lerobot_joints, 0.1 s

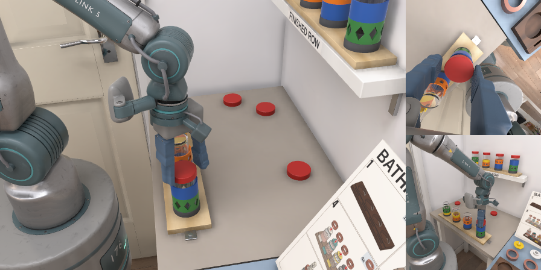R joints 0 -6 134 -5 56 -133, 329 -18 120, -7 -7 -100, -70 -71 10, 62. Torso joints 32. Camera 509 -570 639, -16 79 -59, 99 16 -5
{"j1.pos": 0.2, "j2.pos": -6.3, "j3.pos": 134.1, "j4.pos": -4.7, "j5.pos": 56.3, "j6.pos": -132.6, "grip.pos": 68, "t1.pos": 32.5}

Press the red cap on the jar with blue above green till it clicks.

{"j1.pos": 0.2, "j2.pos": -6.4, "j3.pos": 134.1, "j4.pos": -4.8, "j5.pos": 56.4, "j6.pos": -132.6, "grip.pos": 76, "t1.pos": 32.5}
